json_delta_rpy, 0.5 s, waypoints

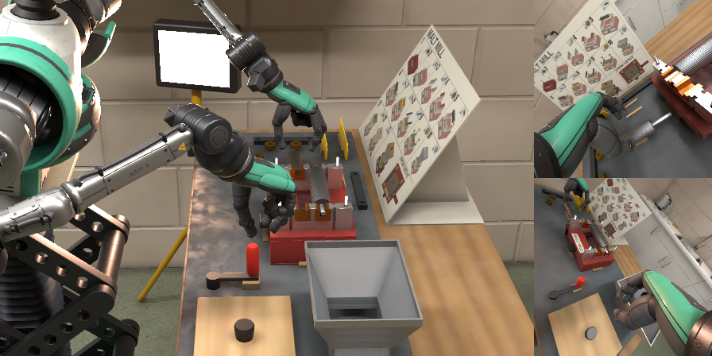R 415 -269 203, 0 0 -100, 82 57 0, 18, tips 15 31 124, 23 63 125, 6 64 125, -10 40 66, -21 39 60. L 502 200 102, 0 0 -100, -100 1 0, 44, tips 15 -17 124, 23 -76 126, 7 -77 126, -10 -40 66, -21 -39 59. Base. Camera 385 -1299 858, 3 87 -49, 100 -4 0

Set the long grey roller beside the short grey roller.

{"right": {"position": {"x": -0.5, "y": -0.2, "z": -0.5}, "rotation": {"roll": -0.2, "pitch": 0.0, "yaw": 0.6}, "thumb": {"thumb_x": 0.0, "thumb_y": 0.6, "thumb_z": 0.0}, "middle": {"middle_x": 0.6, "middle_y": 0.4, "middle_z": 0.1}, "ring": {"ring_x": 0.0, "ring_y": 0.0, "ring_z": 0.1}, "little": {"little_x": -0.5, "little_y": -0.1, "little_z": 0.3}}, "left": {"position": {"x": -2.2, "y": 18.3, "z": -26.0}, "rotation": {"roll": 0.1, "pitch": 0.1, "yaw": -0.5}, "thumb": {"thumb_x": 0.1, "thumb_y": 0.7, "thumb_z": 0.0}, "index": {"index_x": 0.0, "index_y": 0.1, "index_z": 0.0}, "middle": {"middle_x": 0.0, "middle_y": 0.1, "middle_z": 0.0}, "little": {"little_x": 0.3, "little_y": 0.0, "little_z": 0.1}}, "base": {"forward": 0.3, "left": -0.1, "turn_left": 0.0}}
